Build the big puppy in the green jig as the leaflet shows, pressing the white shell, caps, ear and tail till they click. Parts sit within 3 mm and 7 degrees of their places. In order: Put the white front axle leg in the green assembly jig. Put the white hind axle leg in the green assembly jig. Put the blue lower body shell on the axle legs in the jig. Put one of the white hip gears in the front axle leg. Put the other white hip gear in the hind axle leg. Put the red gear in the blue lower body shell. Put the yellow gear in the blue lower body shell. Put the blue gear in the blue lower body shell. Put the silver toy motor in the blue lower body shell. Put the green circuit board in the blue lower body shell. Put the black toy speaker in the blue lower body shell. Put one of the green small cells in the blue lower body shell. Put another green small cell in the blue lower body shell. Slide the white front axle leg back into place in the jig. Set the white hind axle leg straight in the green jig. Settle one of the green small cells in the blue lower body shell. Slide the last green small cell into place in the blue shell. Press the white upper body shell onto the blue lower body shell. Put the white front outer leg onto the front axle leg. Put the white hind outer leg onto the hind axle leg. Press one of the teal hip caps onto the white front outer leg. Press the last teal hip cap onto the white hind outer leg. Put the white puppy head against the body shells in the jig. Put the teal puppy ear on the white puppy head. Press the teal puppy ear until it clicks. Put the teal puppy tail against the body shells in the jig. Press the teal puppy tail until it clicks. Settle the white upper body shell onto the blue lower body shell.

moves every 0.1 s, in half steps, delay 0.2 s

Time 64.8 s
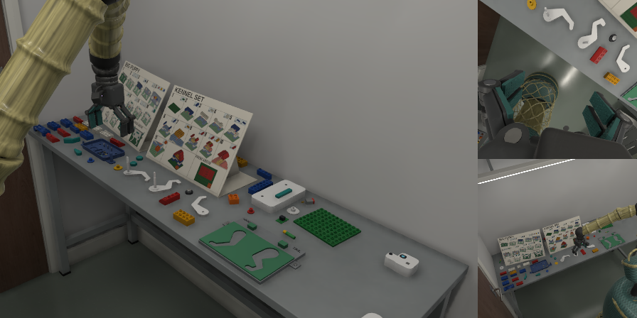C526 R407633577499600500588501452112e435515476

hold
R500494500
R500482500e500482500
R498466500e500464502
R498452500e500454500
R498446500e499454496
R500450500e499456496
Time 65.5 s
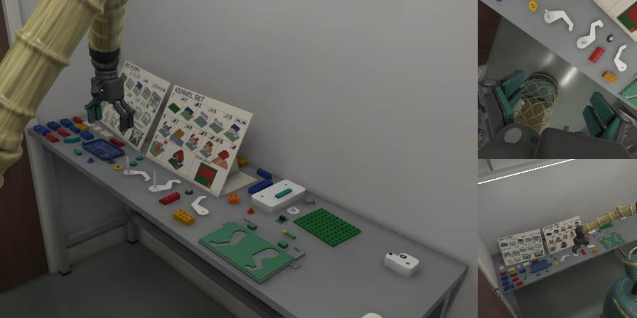C526 R407628577499600500588501452112e435511476

R500456498e500458498
R500460500e500458500
R498468500e501460506
R498482500e502472508
hold
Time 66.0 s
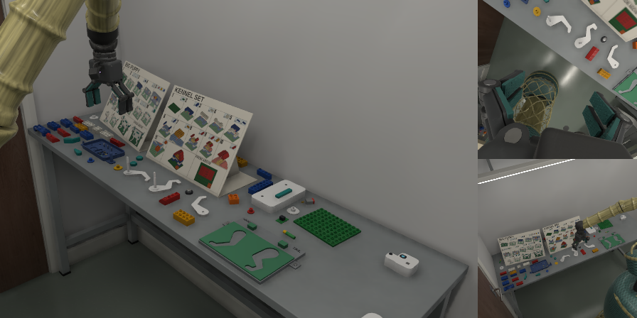C526 R407615577499600501588501452112e435499476

hold
hold
R500498500
hold
R502516516
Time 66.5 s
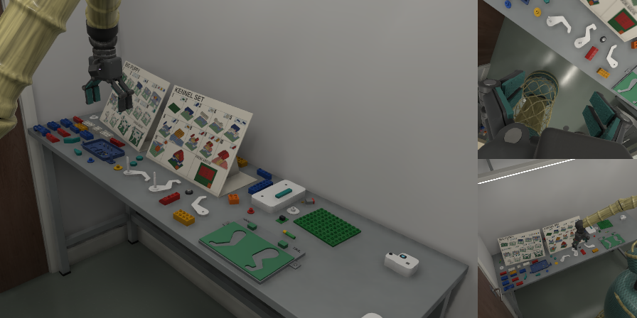C526 R407614577499600500588501452112e435496477

R505540540500498500500
R507562560500496500500
R508572572500496500500e501544588
R509576576500496500500e502550592
R511576575502496498500e499554588
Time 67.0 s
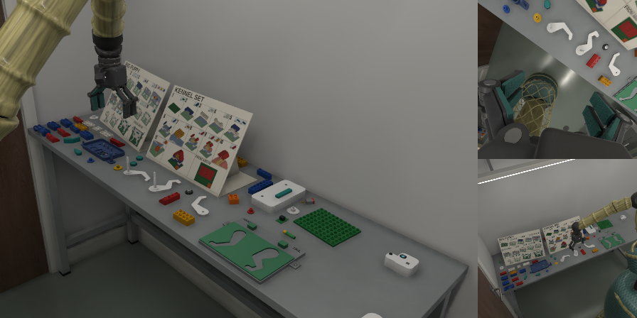C526 R408624587499600500589501454112e435499486

R511578575502496498500
R509578576502496500500
R508578574502496500500
R509580568e498566574
R506580556502498500500
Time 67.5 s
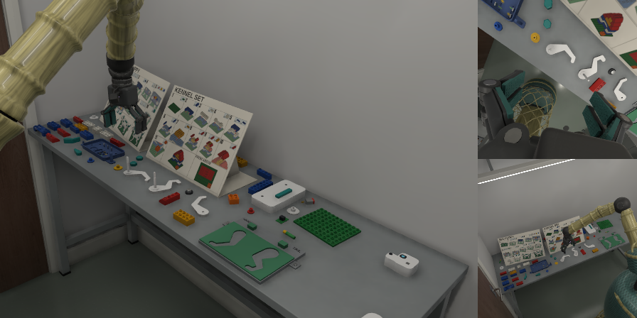C526 R412648610500600499591500458112e434518515

R505574540
R503560524504498499500
R500542510
R498522502
R500506500
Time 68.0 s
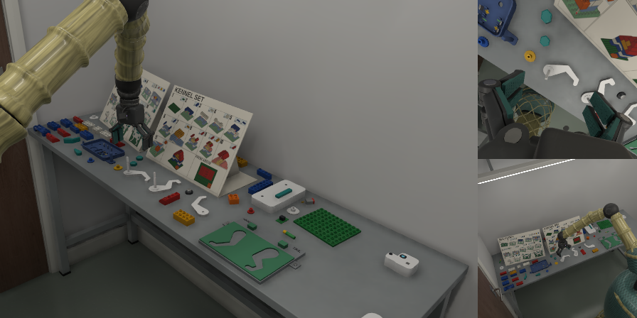C526 R413665619500600500591500459112e434531527

R500500500
R500500500500500500500
hold
R498498500
hold
hold
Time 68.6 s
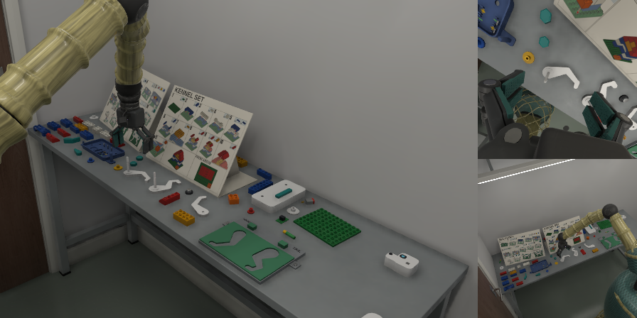C526 R413667620500600500591500459112e434532529

hold
R495504505500500500476
R490506510500498500460
R489506513500498500460
R489506513500498500460e498512511
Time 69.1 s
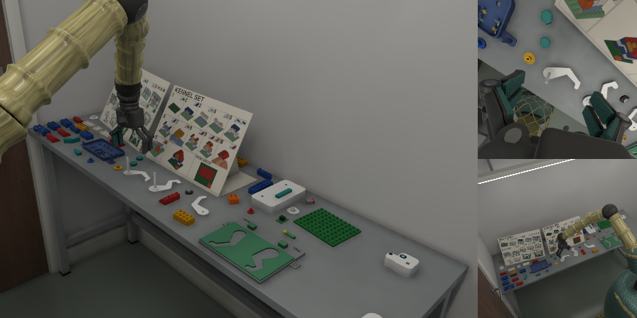C526 R412667620500600500591500459106e433532529

R489508513500498500468e498514511
R490508512500498500462
R490508510
R492510508500498500500
R493520506
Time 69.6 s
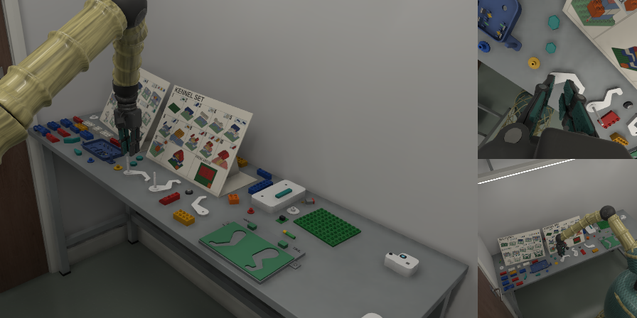C526 R409669624500600500592500461018e432535532

R497534505
R498544502
R498546500
R500540498e501524514
R500530500e505522511
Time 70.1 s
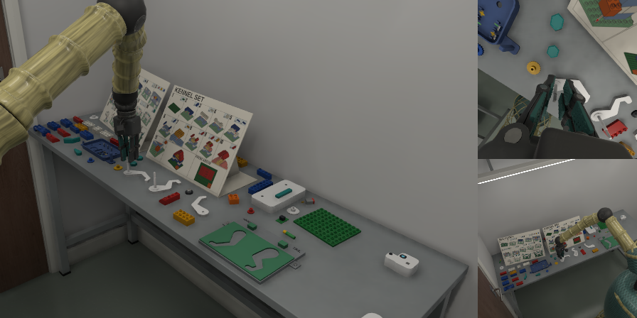C526 R408679625500600500592500462019e430541538

R500516500
hold
hold
R498498500500500500481
hold
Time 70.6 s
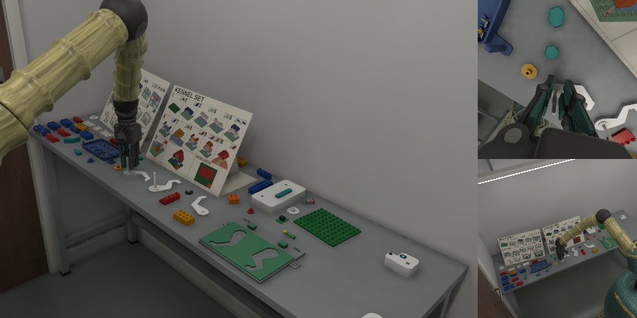C526 R408683625500600500592500462019e431544539

R500500500
hold
hold
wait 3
R500470500
R500438500
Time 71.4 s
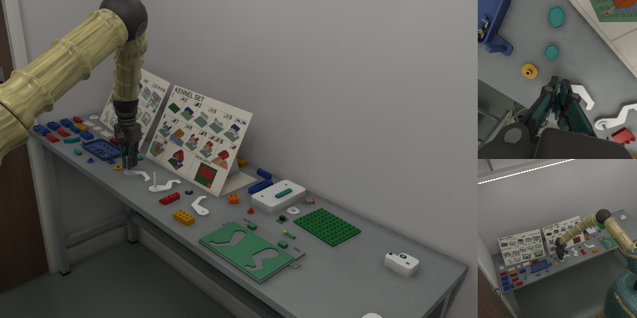C526 R408683625500600500592500462007e431544539

R502412498e503450467
R506406490500504500500e507448459
R527418473500516500500e513446450
R549438452498528500500e520446442
R563460435498538500500e525452439
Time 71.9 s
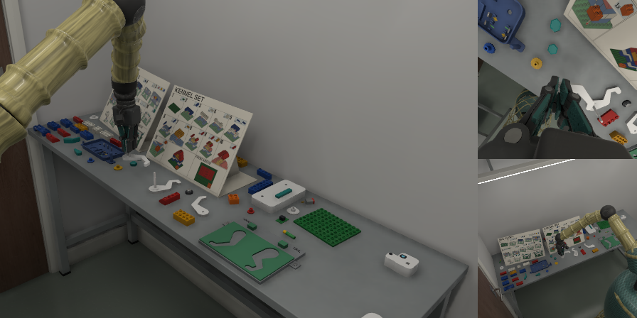C526 R410664624500600501591500459007e431534532

R572478427500542500500e527456437
R575490424500544500500e524464441
R575496424498544500500e520468444
R575500424498544498500e519472449
R577502423498544498500
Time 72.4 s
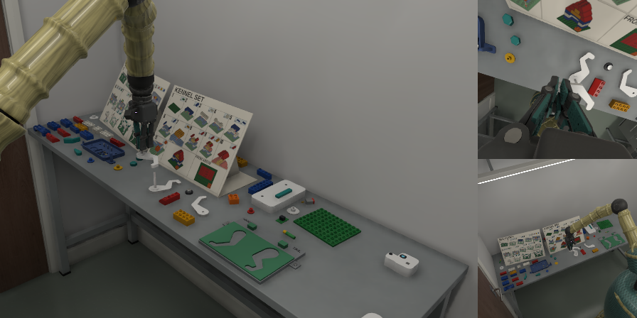C526 R428656605499600501570501429007e438521515

R577504421498544498500
R575508424500544500500e516480453
R575510424500544500500e518484453
R575512424498544498500e517488457
R573514424498544498500
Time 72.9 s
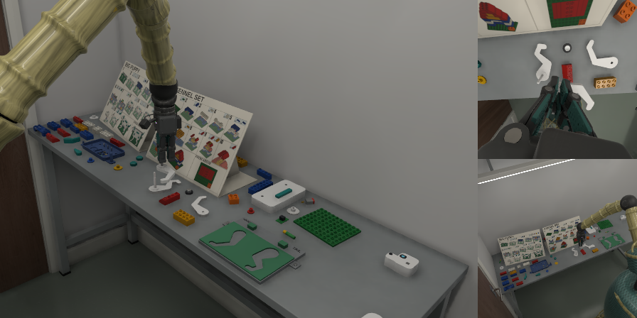C526 R449658584499600501534501406007e443514501

R574516426500544498500
R573516424500544500500
R573516424498544500500e521498465
R574516426500544498500e521502465
R574518426500542498500
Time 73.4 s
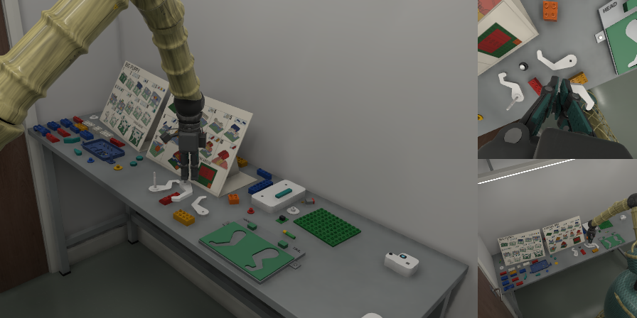C526 R470663562499600500493500400007e448512489

R573518424498542498500
R573516424498544498500
R574516426500544500500e522508469
R572516429500542500500e525510466
R563516435500536498500e521510475
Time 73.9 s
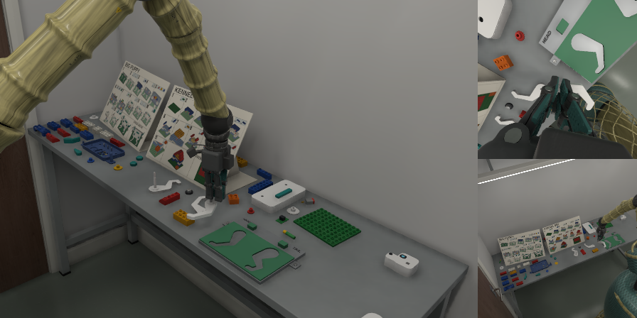C526 R493668540499600500449500414007e455513478

R550514448500530498500
R535512463498522498500
R520514479498514498500
R510522490
R503526495500502500500
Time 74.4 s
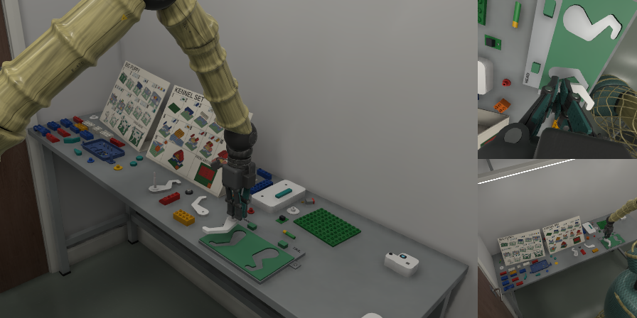C526 R505672527500600500430500429007e460516473

R502516498
R500504500
hold
hold
hold
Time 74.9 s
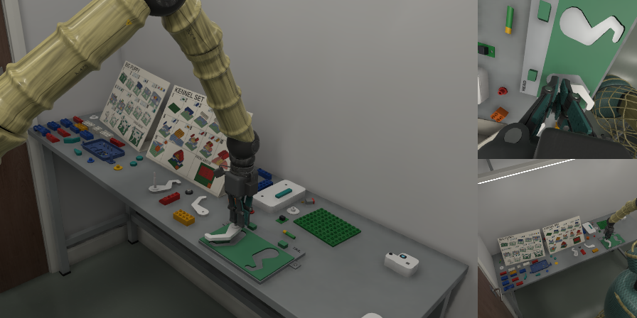C526 R506676526500600500428500430007e461519475

hold
hold
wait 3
R506504499
R514510497
R516512497
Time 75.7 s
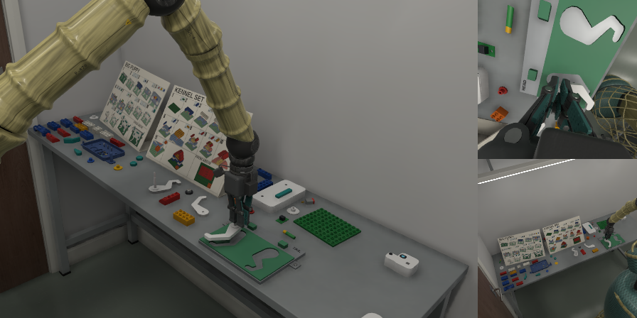C526 R506676526500600500428500430007e461519475

R514510497
hold
R500500498
hold
hold
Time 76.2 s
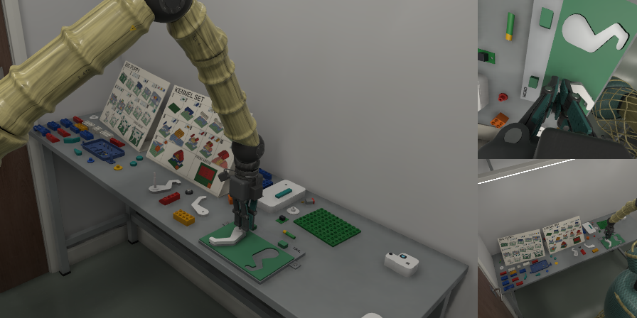C526 R510679525500600500428500430007e464521475

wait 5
R498498500
hold
hold
hold
R498500500
R498502500
R498504500
R498506500
R500510500
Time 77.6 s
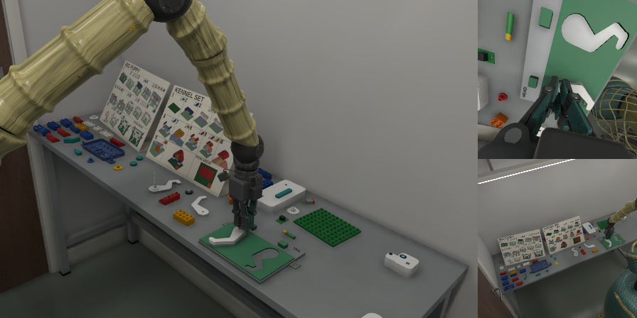C526 R509679525500600500428500430007e464521475

R500508500
R498498500
hold
hold
hold
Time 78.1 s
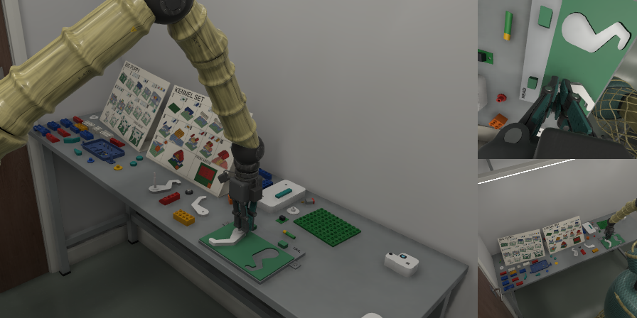C526 R510680525500600500428500430007e464522475

hold
hold
hold
R500496500
R500494500
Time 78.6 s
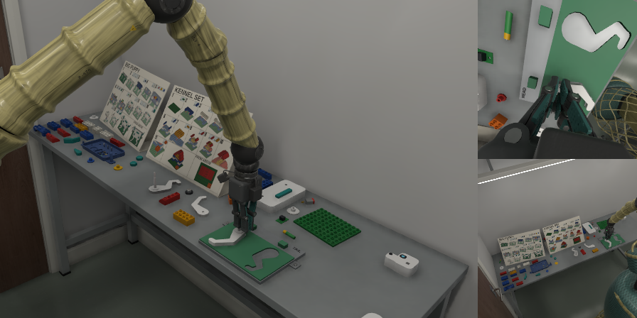C526 R509680525500600500428500430007e464522476

R500496500500502500500
R500500500
R500506500
R500510500
R500508500
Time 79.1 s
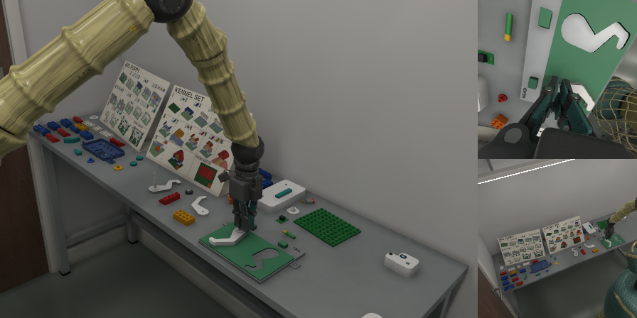C526 R510680525500600500428500431007e464522476

hold
R498498500
hold
hold
hold
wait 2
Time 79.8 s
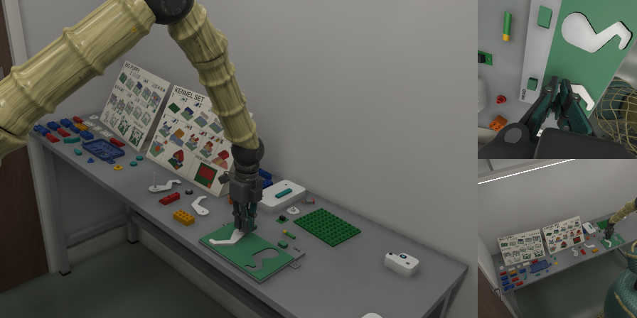C526 R510681525500600500428500431007e464522476

R500500500500500500511
hold
hold
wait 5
R498470500
R496440501
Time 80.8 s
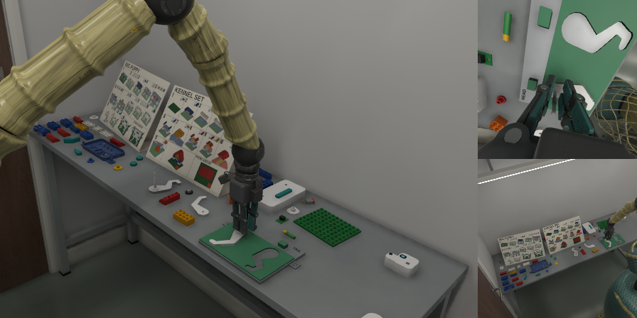C526 R510681525500600500428500431018e464523476

R491430506
R481438517500500500514
R460458540e466468514
R438476561500502500523e462476539
R424490574e458482559
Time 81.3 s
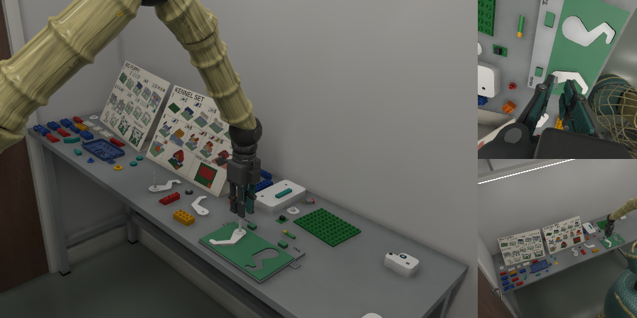C526 R507667528500600501428500431029e458514473

R421496577500502500513e457490565
R421500577500502500500e459494564
R422502575500502500513e459496563
R422504575e459498563
R421504577500502500513e457500563
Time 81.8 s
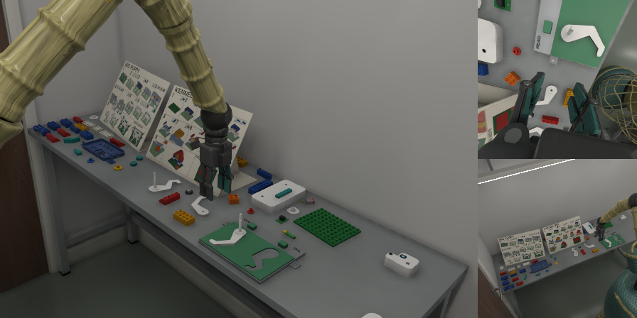C526 R486665548500600500426500432059e446510488

R423502577
R423502577500500502513
R423502577500502502500
R423502577502502500514e451506554
R422504575e452508552
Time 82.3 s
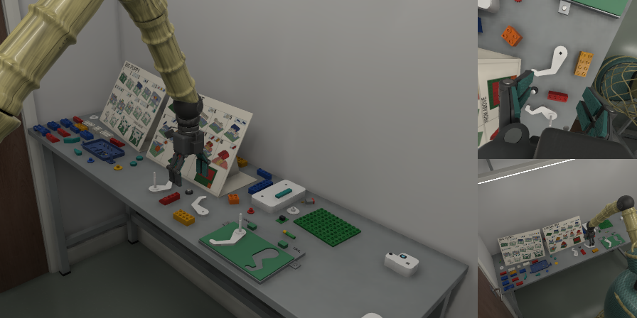C526 R463666572500600499425500434092e430510510

R424502574500500500511e454510549
R434504564500502502500e459512544
R446508553e467514536
R463512537e479514527
R477518524502500500500e488514521
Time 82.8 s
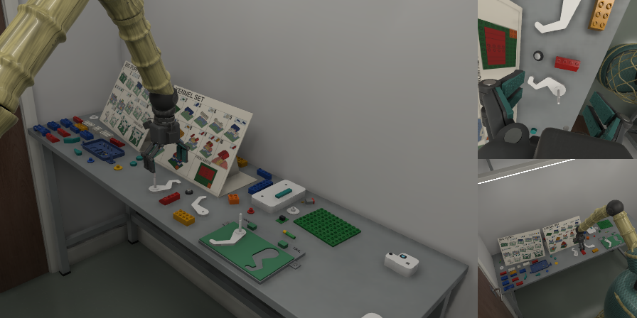C526 R444668590500600499424500435112e418513523

R487524513e498516519
R493528506e503518516
R498518502
hold
R500498498
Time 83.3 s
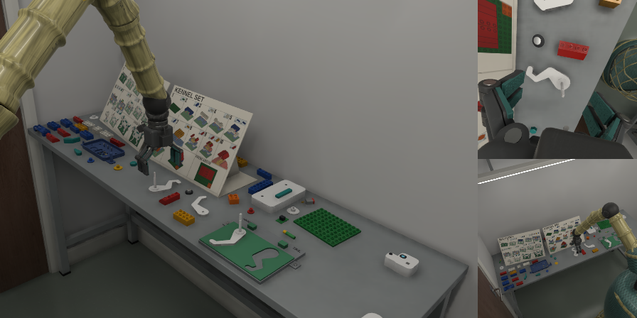C526 R440674594500600500424500435112e416517528

hold
hold
hold
hold
R497500497500500500474
R495500495500500500460
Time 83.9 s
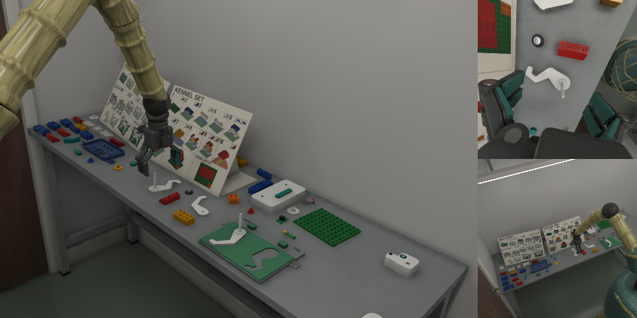C526 R440673594500600500424500435112e416517528

R494502493500500500460
R494502493500498500460
R494502493500498500468
R495502495500500500464
R495504495
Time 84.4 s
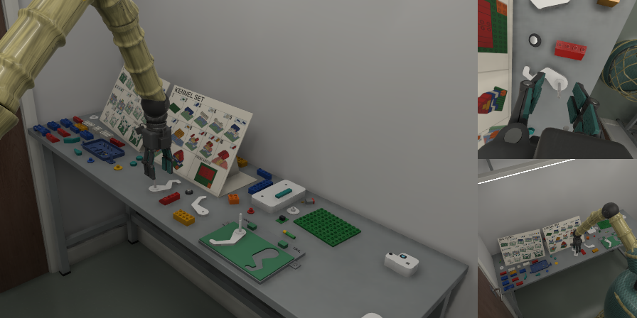C526 R439674592500600500425500434043e416516528

R494510493
R495524495500498500500
R498538498
R500540500
R500530500
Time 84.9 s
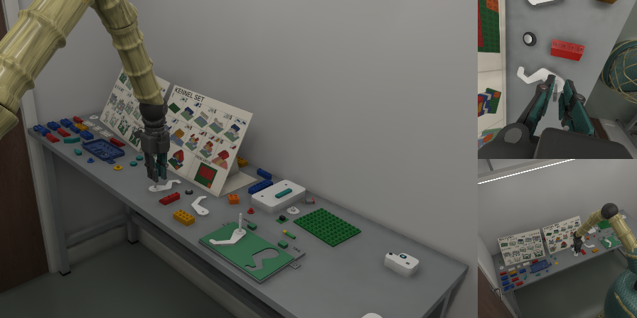C526 R438679591500600500425500433019e416519530

R498516498
hold
hold
R500500500500500500481
hold
hold
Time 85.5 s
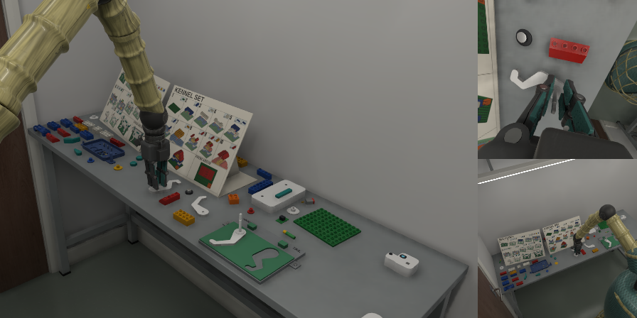C526 R438684591500600500425500433019e417522532

hold
hold
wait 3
R500472500
R503446497500496500500e499464469
R516438480500480500500e522460450
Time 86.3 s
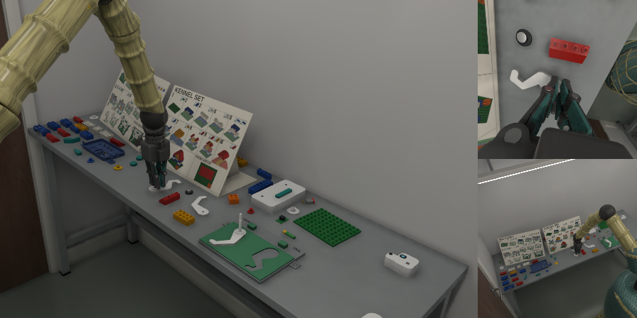C526 R438683591500600500425500433007e416521531

R535448463498460500500e545466437
R553462451498444500500e565476426
R560474446500436500500
R559480444500432500500
R559484444498432500500
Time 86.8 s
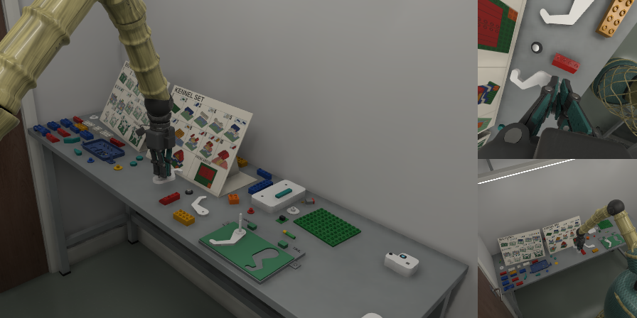C526 R446670582500600500452500412007e429512513

R559488444498434500500
R561488443500434500500e578508411
R561486441500432500500e577512405
R559486442500434500500e569516407
R557486444500434500500e563520406
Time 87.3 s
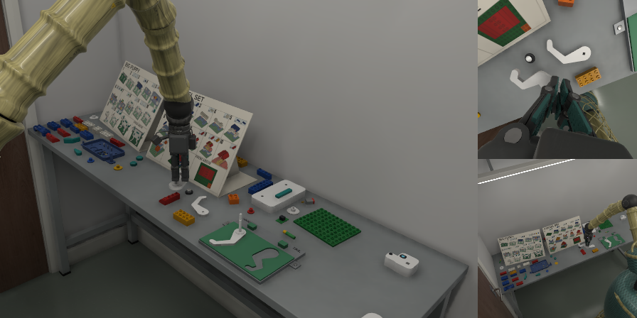C526 R462666568500600500508500400007e446513495

R558486446498434500500e561524404
R559486444500432498500e556528403
R559488444500432498500e552532402
R559486444500434500500
R560486446500434500500
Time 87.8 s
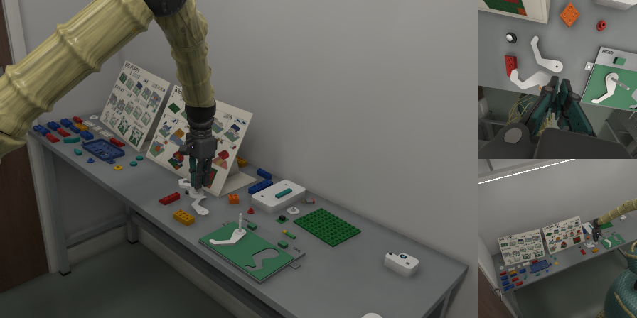C526 R479662552500600500566500425007e464519467

R558486446500434498500e535540408
R557488444498434498500
R559490444498432500500
R560492446500432500500e524548417
R560498446500434498500e523552419
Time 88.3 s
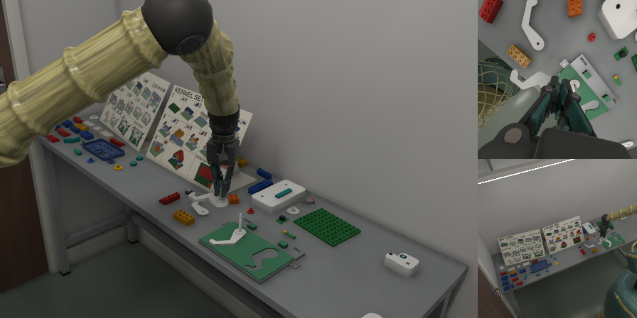C526 R495659536500600500598500479007e475530440

R559506444500434498500e519554428
R560516446500432500500e516556435
R560526446500434500500e516560443
R560536446500434498500e515562449
R554546449500438498500e515562458
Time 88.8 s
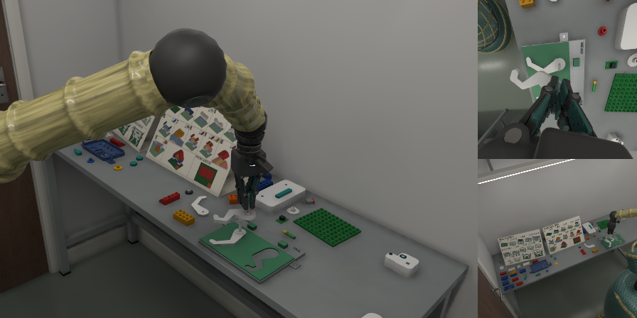C526 R512660520499600501590500543007e481545418

R541554462500454498500e513550477
R524556478498472498500e511536495
R508548492
R498534500500496498500
R494516501
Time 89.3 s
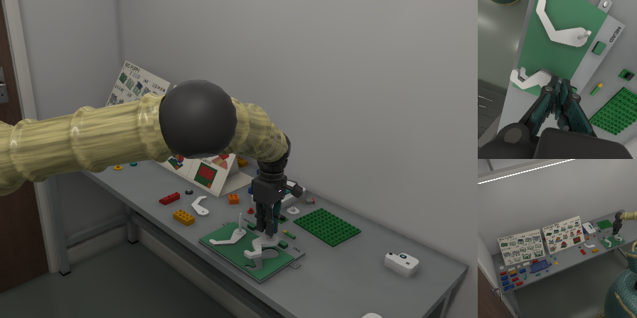C526 R525673508499600500560500580007e485560409

hold
hold
hold
hold
hold
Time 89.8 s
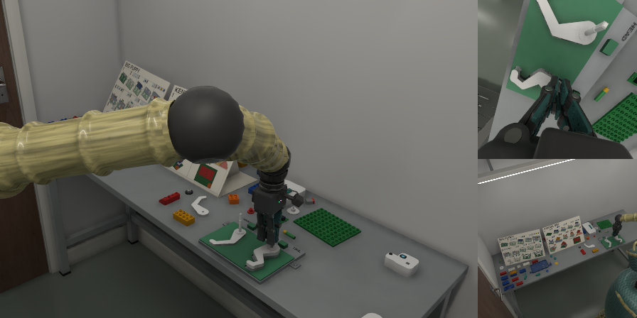C526 R526678508500600500559500581007e486561411

hold
hold
hold
R502502500
hold
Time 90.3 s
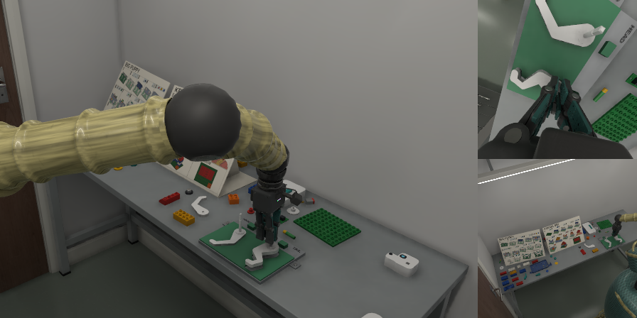C526 R525678508500600500559500581007e486561411

hold
hold
hold
R496498501500500500500
R496502499
